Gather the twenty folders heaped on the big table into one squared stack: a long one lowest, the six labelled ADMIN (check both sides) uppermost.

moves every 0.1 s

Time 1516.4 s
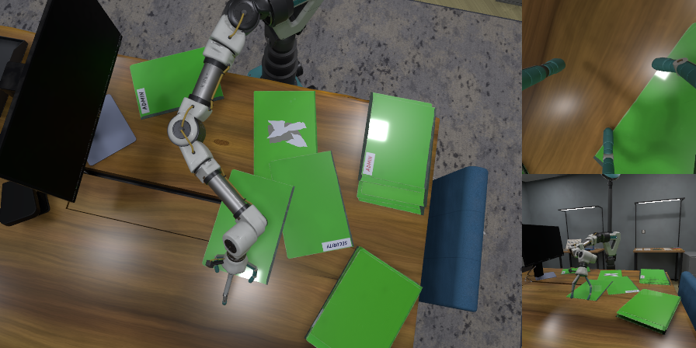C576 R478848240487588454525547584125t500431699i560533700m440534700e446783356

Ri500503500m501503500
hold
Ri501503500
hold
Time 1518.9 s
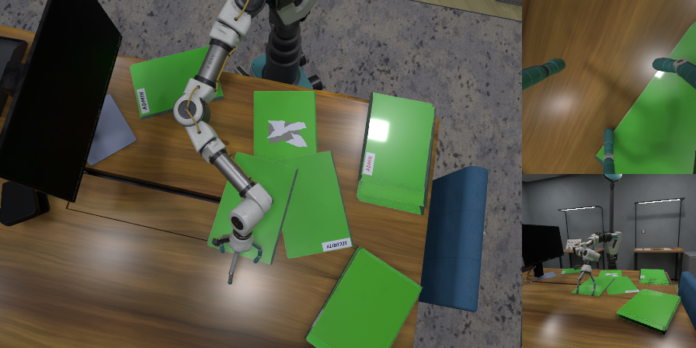C576 R482847257487588455525547584125t500431699i560534700m440534700e450783372

B494506500
Ri500503499m501502499 B494506500
B494506500
B494505500
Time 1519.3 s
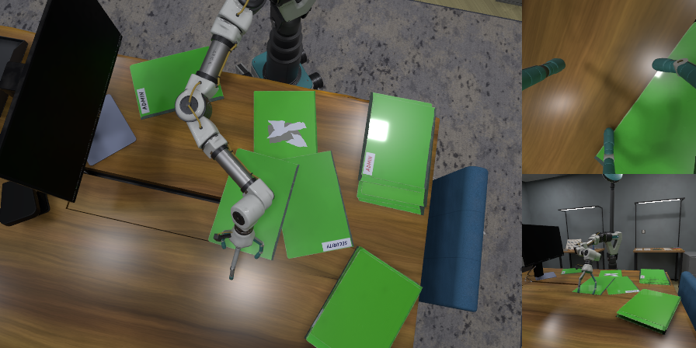C576 R483848260487588455525547584125t500431699i559534699m441535699e451783375

Ri501504500 B495505500
B496504500
Ri501503500 B497503500
Rm499502501 B497503500
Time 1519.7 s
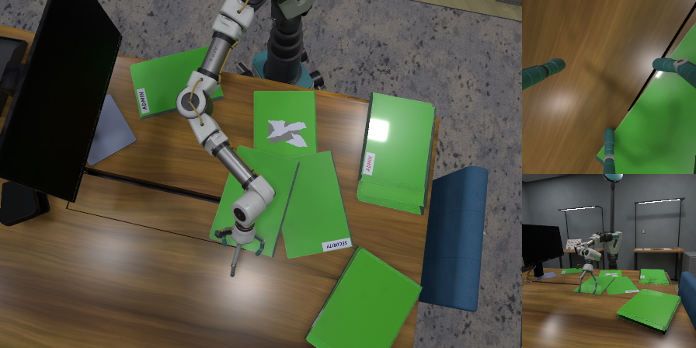C576 R484848262487588455525547584125t500431699i560534700m441535699e452783378

hold
B499501500
Ri501504500 B499501500
Ri501503500m499502500
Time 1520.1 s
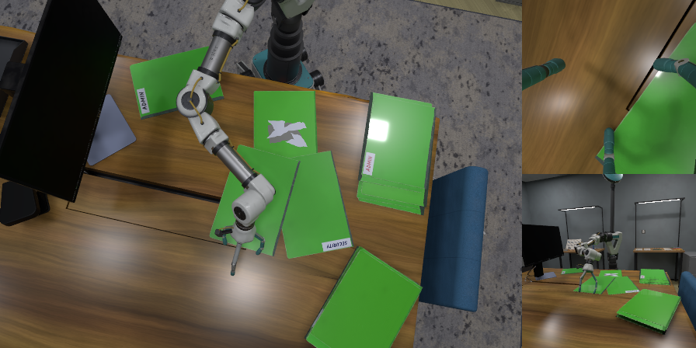C576 R484847263487588455525547584126t500431699i560535700m440535700e452783379

B499501500
R501501501500500500500 B498501500
Ri501503500 B497502500
R500501502 B497503500
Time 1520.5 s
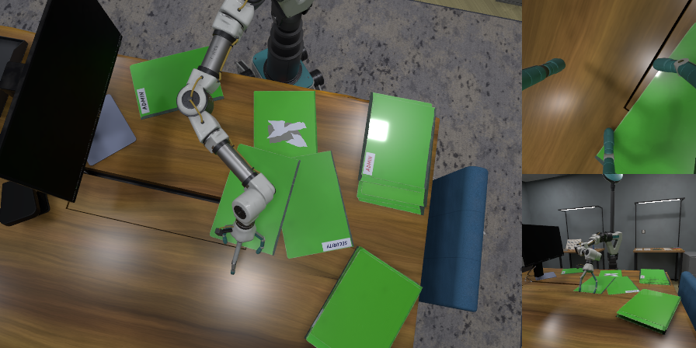C576 R484847264487588455525547585126t500431699i560535700m440535700e452782380

B497504500
B496505500
B494506500
R501501502m500502499 B494506500
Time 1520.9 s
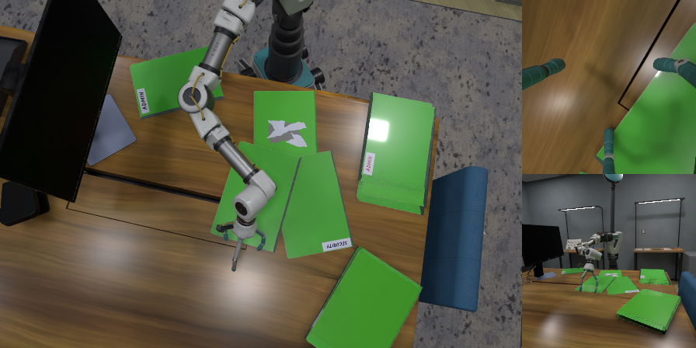C576 R485847267487588455525547585126t500431699i560535700m440535700e453782383

B494506500
B494506500
Ri500503499 B493507500
Rm499502500 B492507500
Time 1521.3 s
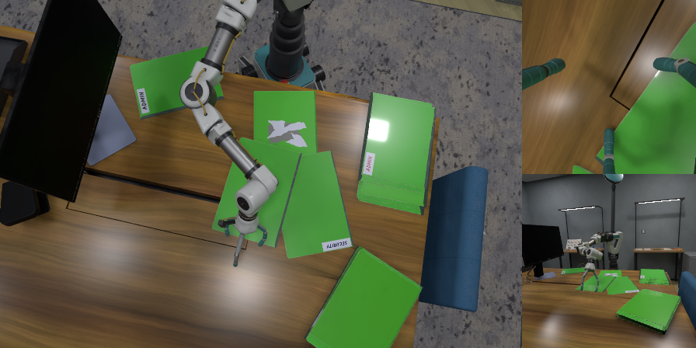C576 R486848271487588455525547585126t500431699i561535699m440534699e454783386

B492507500
B493507500
Ri500502500 B493507500
B493507500
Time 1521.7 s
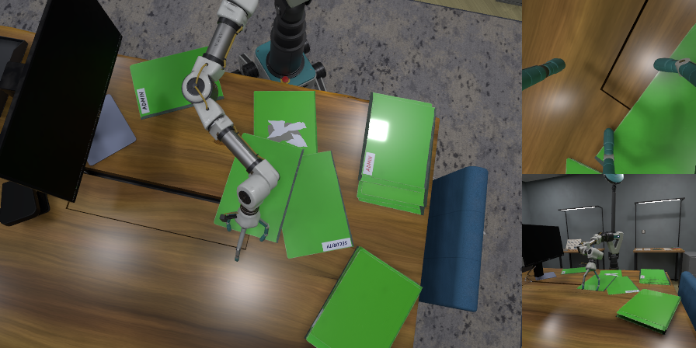C576 R487848276487588455525547585126t500431699i560535699m440534699e455783391

Ri500502501 B493508500
B493507499
Ri500502501 B493507499
B494506500
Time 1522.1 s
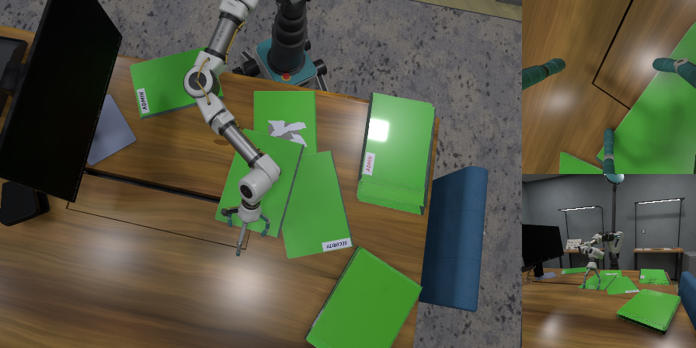C576 R488848280487588455526547584126t500431699i560534700m439535699e457783395

B494506500
B495505500
B495504500
B496504500
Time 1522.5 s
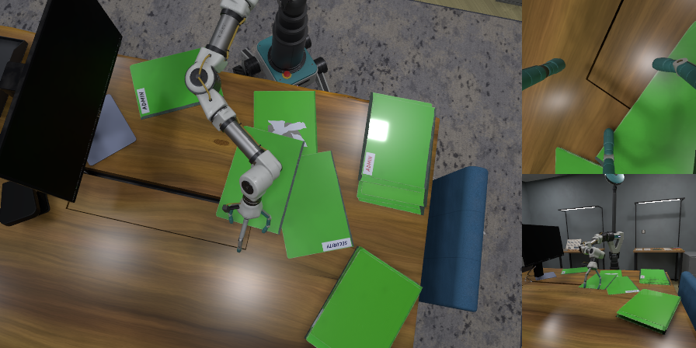C576 R489848283487588455526547584125t500431699i560534700m439534699e458783398

B497503500
Ri501504499m500503501 B498502500
B498502500
hold
